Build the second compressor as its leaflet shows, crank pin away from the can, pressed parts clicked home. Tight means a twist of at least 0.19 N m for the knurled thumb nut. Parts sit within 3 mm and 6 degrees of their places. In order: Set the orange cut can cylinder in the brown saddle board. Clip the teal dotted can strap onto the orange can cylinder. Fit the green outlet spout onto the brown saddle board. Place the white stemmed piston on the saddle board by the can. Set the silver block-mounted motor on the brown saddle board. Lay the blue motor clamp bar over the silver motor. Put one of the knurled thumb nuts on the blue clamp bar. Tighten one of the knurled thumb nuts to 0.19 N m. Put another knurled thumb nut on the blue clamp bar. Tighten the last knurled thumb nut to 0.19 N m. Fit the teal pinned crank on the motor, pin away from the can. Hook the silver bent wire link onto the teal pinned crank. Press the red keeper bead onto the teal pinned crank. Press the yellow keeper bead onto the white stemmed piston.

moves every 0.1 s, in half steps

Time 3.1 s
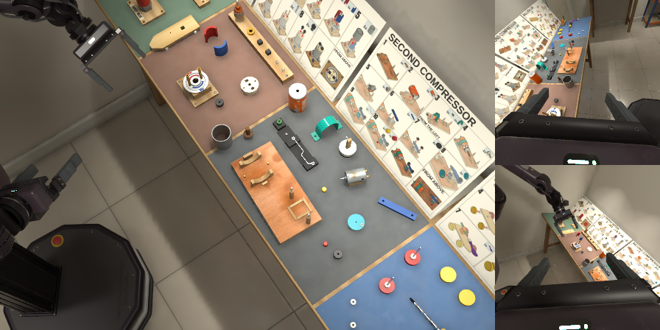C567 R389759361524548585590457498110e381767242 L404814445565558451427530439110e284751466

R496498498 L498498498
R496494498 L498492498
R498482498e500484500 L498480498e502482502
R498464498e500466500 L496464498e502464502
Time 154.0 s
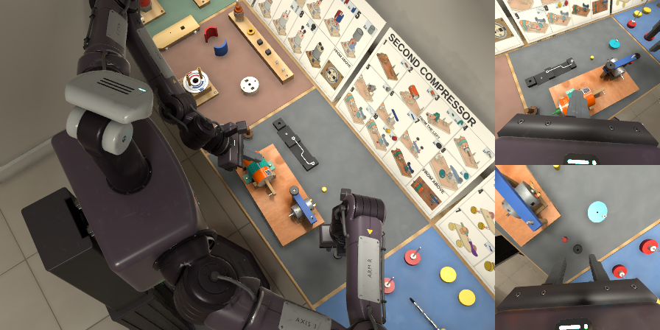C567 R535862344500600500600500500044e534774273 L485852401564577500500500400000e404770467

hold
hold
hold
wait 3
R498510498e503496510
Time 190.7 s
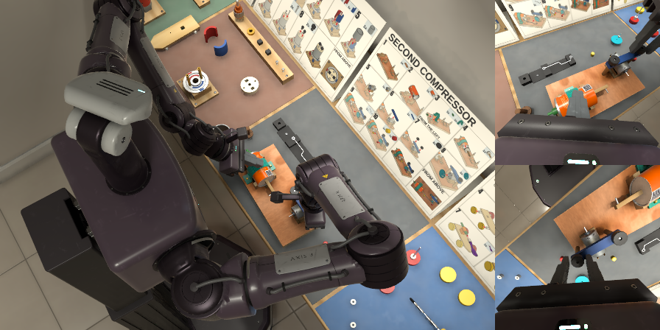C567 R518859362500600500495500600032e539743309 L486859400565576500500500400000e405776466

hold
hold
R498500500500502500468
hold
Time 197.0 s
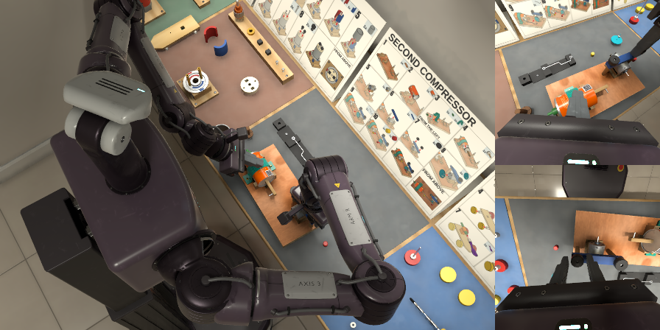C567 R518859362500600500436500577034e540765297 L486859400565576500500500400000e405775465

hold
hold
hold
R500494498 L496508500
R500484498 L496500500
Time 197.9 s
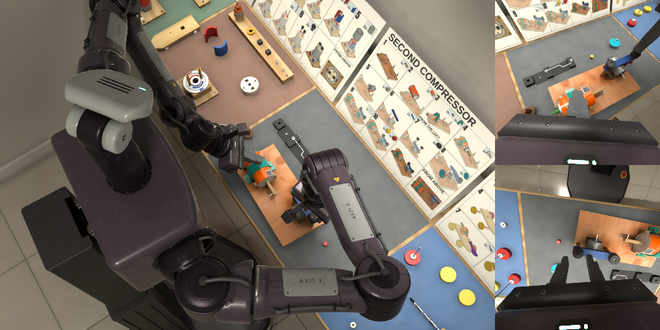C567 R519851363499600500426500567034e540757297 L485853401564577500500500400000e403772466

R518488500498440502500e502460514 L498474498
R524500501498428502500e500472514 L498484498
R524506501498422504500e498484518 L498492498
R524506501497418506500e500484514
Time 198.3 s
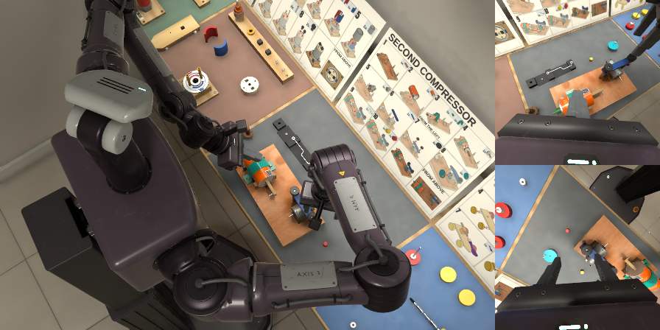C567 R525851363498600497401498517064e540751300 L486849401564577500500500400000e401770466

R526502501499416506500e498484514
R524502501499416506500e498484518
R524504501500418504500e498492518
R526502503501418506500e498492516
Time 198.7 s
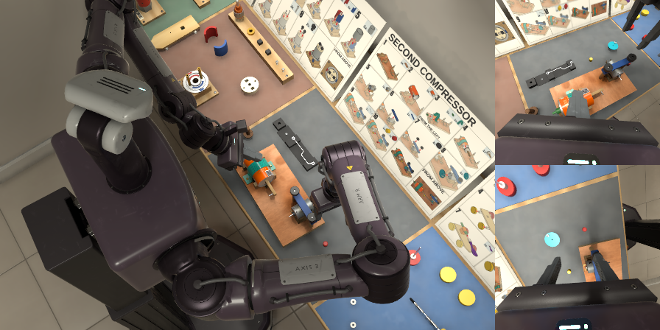C567 R531852364496600494411494454064e540747303 L485849401564577500500500400000e401770466

R524502501501418508500e498490516
R524502501501416506500
R524504501501416506500
R524504501501418508500
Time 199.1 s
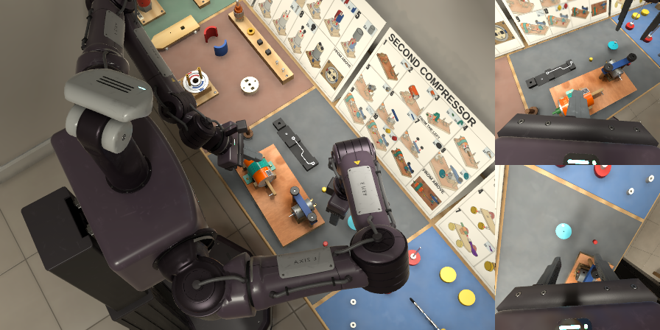C567 R536853365494600492450490414064e539745307 L486850401564577500500500400000e402770466

R526502503501418510500
R526502501503418510500
R524504501503418510500e496502520
R526506501503418510500e498514516
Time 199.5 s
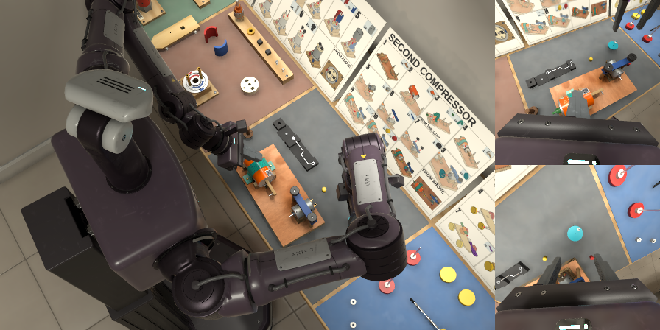C567 R542854366492599488520490402064e538743312 L485850401564577500500500400000e402770466

R526514501505418511500e498522518
R524524501505420511500e498528520
R520532498503426510500e497530524
R518530500503436510500e497530524
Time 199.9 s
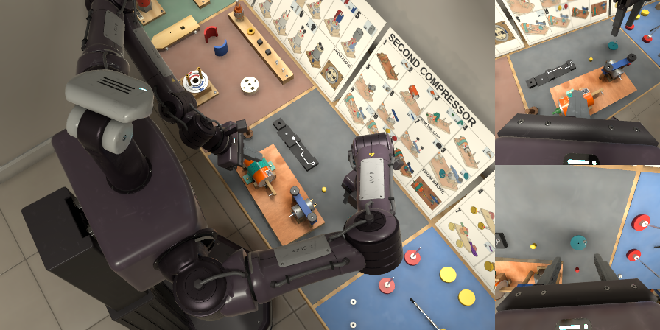C567 R548860366491599486571497430064e538748315 L486849401564577500500500400000e401770466

R514524500503452508500e498528518
R508516499503470504500
R502508498502486500500
hold
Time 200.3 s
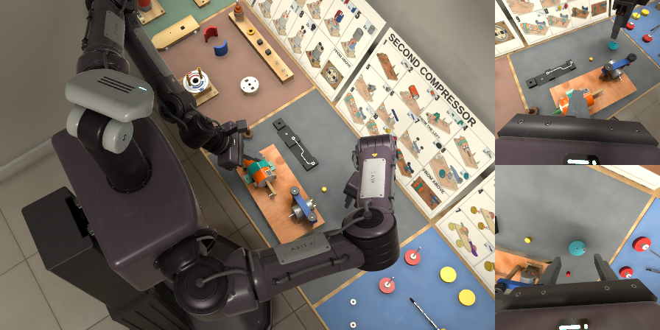C567 R550863367491598485584500445064e537752318 L486849401564577500500500400000e402770466

R498498498500500500500
hold
hold
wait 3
R497498496 L498498496
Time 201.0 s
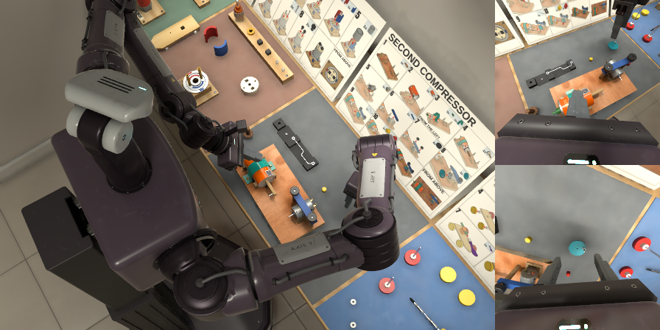C567 R550863367490598485583500445064e537752318 L485850401564577500500500400000e402770466

hold
hold
R500498498
hold
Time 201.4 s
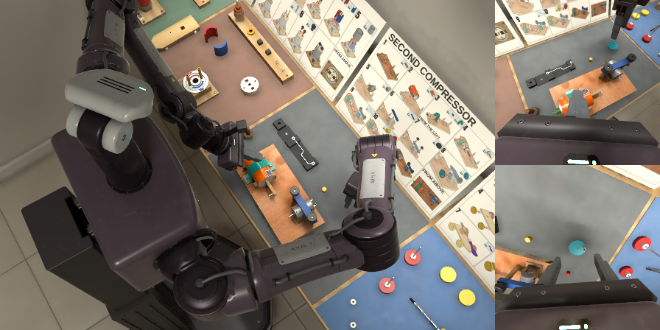C567 R549863366490598485583500445064e538752318 L486849400564577500500500400000e402770466

hold
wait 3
R497510496
R497522494
R495536491
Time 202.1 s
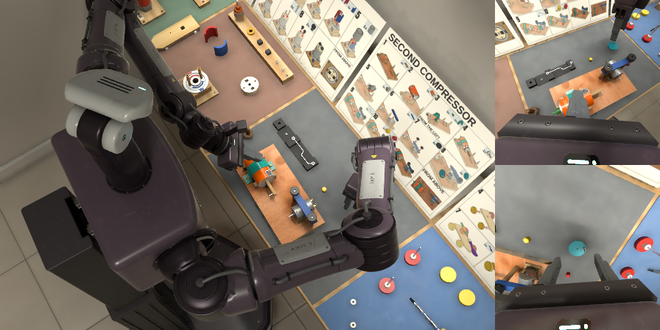C567 R549865366490598485583500445064e537753318 L486849400564577500500500400000e402770466

R495546491500498500500e495540505
R495546493e494544501
R495540493e494538501
R497530494e495528507
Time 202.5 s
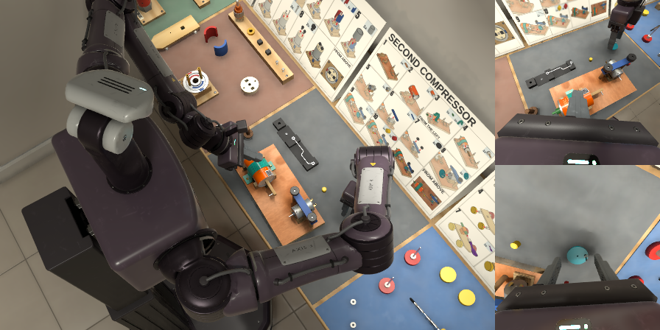C567 R548875365490598485584500446064e537761318 L486849400564577500500500400000e402770466

R498522496e493516505
R496514498e495510507
R498508498
hold
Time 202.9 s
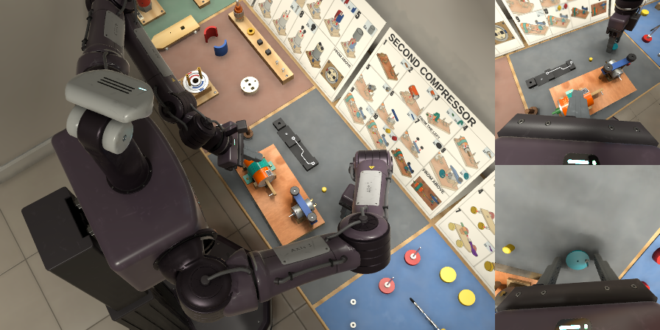C567 R548879365491598485584500446064e536764319 L486849400564577500500500400000e402770466

R498500496
R498500496502500500460
R498500498502500500460
R498498498500500500460
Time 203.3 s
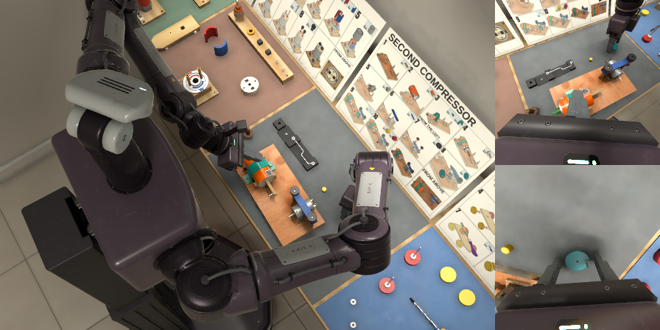C567 R548879364490599486584500446064e536764319 L486849400564577500500500400000e402770466

hold
hold
R498498498500500500460
R498500498500500500460
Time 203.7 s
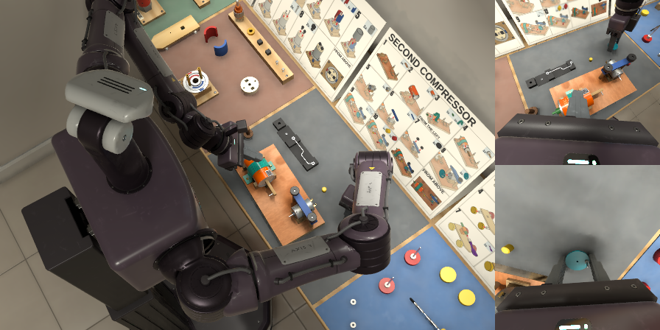C567 R548879364490598485584500446044e536764319 L486849400564577500500500400000e402770466

R500500498500500500490
R498498498500500500490
R498498498500500500490
hold
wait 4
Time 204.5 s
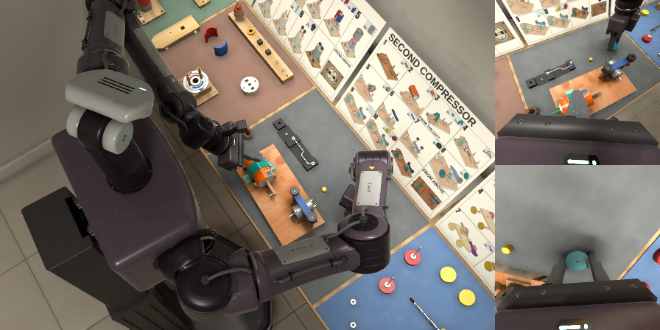C567 R548879364490598485584500446044e536764319 L486849400564577500500500400000e402770466

R498494498
R498486496502500498500
R501474494505502493500
R503464488508504485500
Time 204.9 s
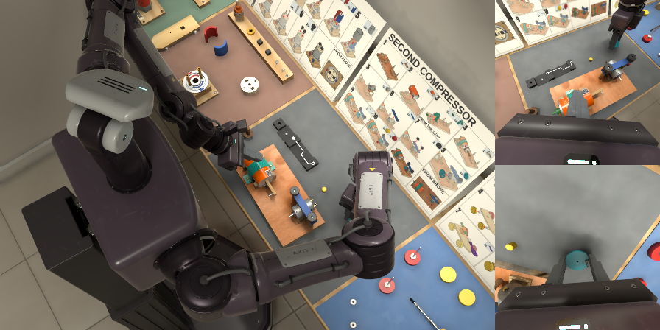C567 R548875364494599488583498445044e537762316 L486849401564577500500500400000e402770466

R506460483515508474500
R509456477522512464500
R509452473529514457500
R509452473534514452500
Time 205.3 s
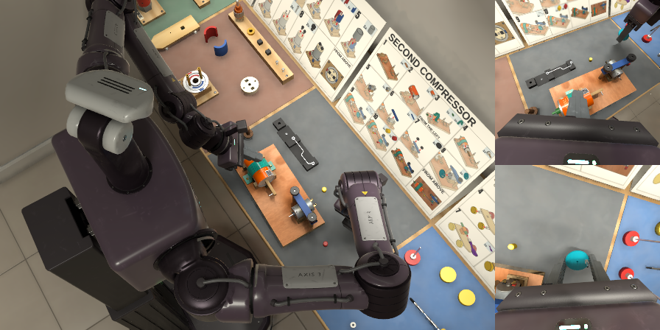C567 R551865359523597506575486436044e541754298 L486849400564577500500500400000e402770466

R507452473536514452500e492500400
R505452472536514454500e488512402
R498460480533510462500e482518413
R490472485528508469500e480520433
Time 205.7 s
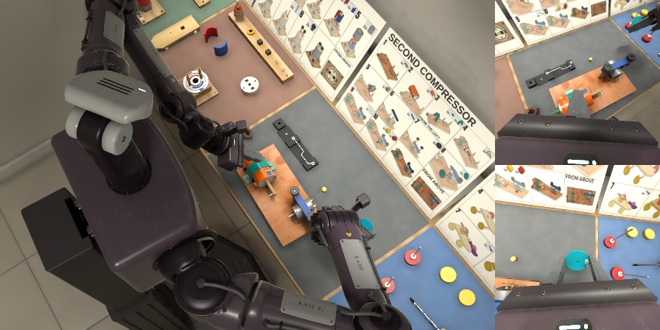C567 R551856354553581526563482425044e538755277 L486849400564577500500500400000e402770466

R488476486523506473500e485506454
R483482490521504476500
R482488496516504484500
R480494500511502489500e508494521 Le500500500
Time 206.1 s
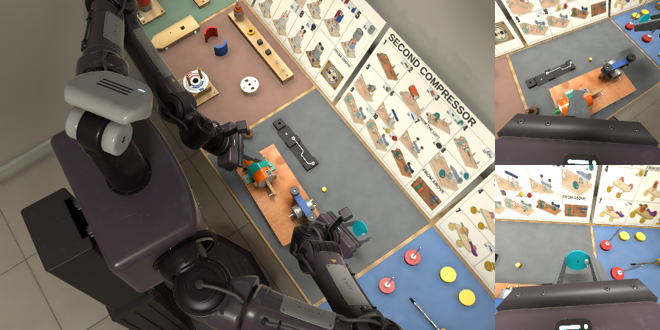C567 R547852353565568534558484420044e536754272 L486849400564577500500500400000e402770466

R477496505511500491500e503524506
R482494498509500489500e497548494
R482492496511500489500e492560497
R483492494511502489500e493568509
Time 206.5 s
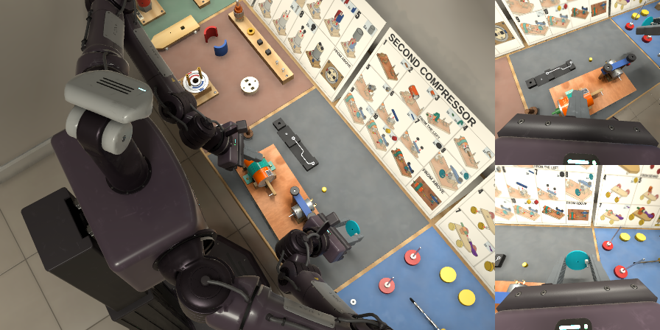C567 R543851352570561538556486419044e536763271 L486849400564577500500500400000e401770466

R485492494509504489500e495566526
R484494496510502487500e497562540
R477496505513500492500e481570520
R473498509513500494500e455588470
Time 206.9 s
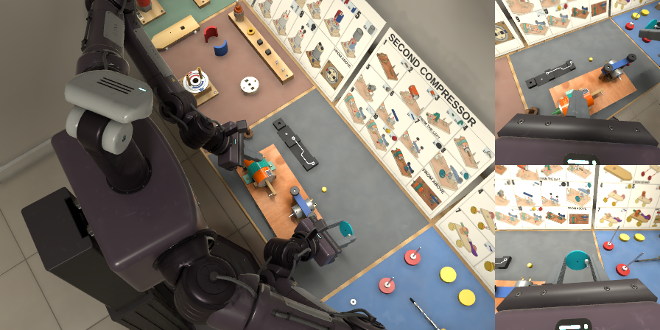C567 R539851352574554541555489417044e533777275 L486849400564577500500500400000e401771466

R482496498509502491500e433590437
R485494492507502489500e427576437
R485494492507500491500e430556447
R484496496507500491500e440544461
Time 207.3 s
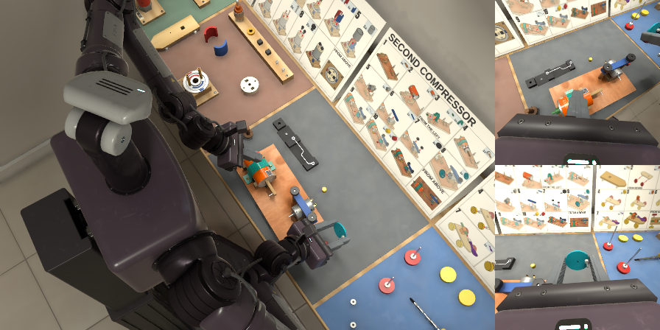C567 R536850351577547543553490416044e518794262 L485849400564577500500500400000e401770466

R482496498507500491500e451536476
R482496500509502493500e456532483
R480498498509502493500e459528487
R478498497507500493500e461524487
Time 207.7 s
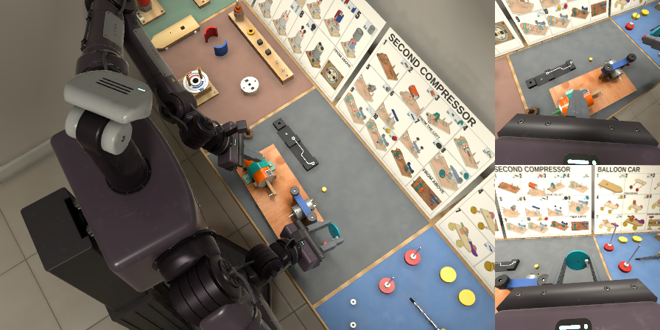C567 R532850351580540545551492415044e508801258 L486849400564577500500500400000e402770466

R480496498507500493500e463522489
R480496500509500493500e463520491 L498500498
R457504505516500488500e432538494 L507498491500502500500
R424512511523500481500e393558501 L517494478502506504500
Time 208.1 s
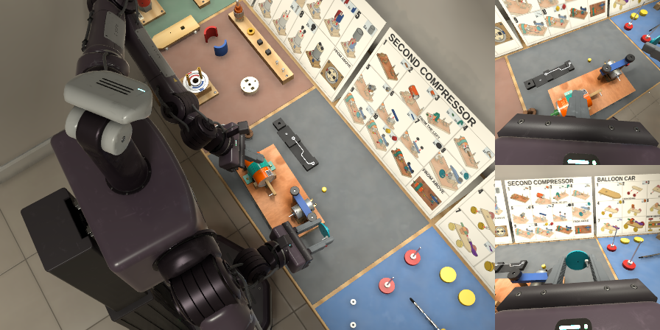C567 R524850352583529548551496414044e497807255 L487849399564577500499500400000e403771466

R413524520521502480500e383558514 L531490463501512506500
R424538531514500488500e394548527 L544490451503516508500
R435548536507500495500e403536533 L558494441503520510500
R443552539e405528535 L571500428502524514500
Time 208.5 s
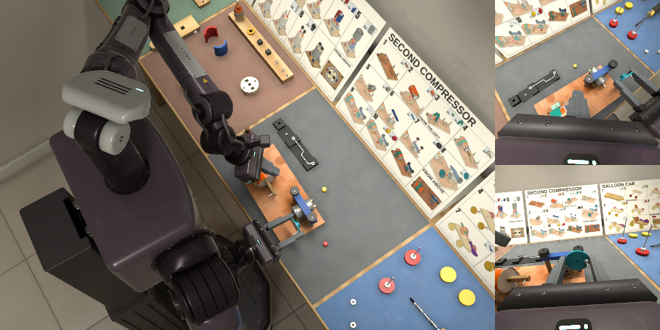C567 R508859359585517549550499413044e472818260 L498848387558581492485501401000e422775464

R451546536e414518532 L574508420502526514500
R465534524e435510524 L567516426503524512500
R476520513e460502513 L554520438503520510500
R487508505e483500506 L538518456501514508500
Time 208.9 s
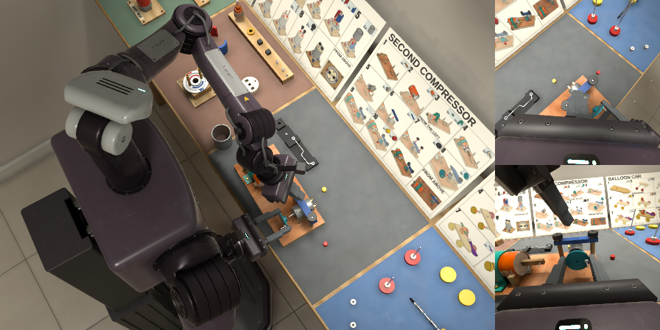C567 R501866364585517549550500413044e457821266 L513851372549586485469501405000e447780453

Re496500502 L521512474500508504500
L507506489500504500500
hold
hold
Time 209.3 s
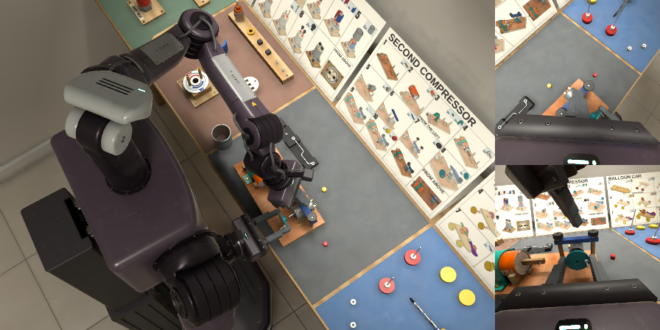C567 R501866364585518549550500413044e457821266 L515853370547587483466500406000e450781450

hold
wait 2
R500500500 L500498502
hold
hold
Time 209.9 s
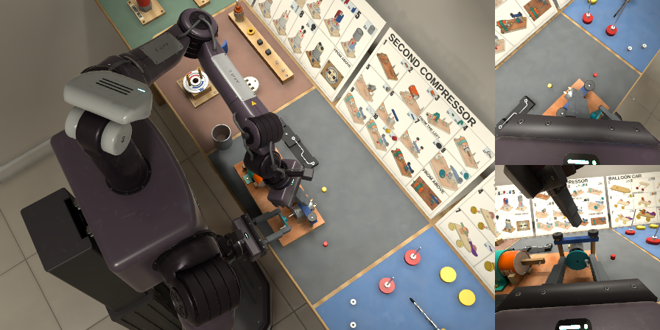C567 R501866364585518549550500413044e457821266 L515853370547586483466500406000e450781450

hold
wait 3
R502504504 L498504500
R503510506 L498512500
R505508507 L498520500
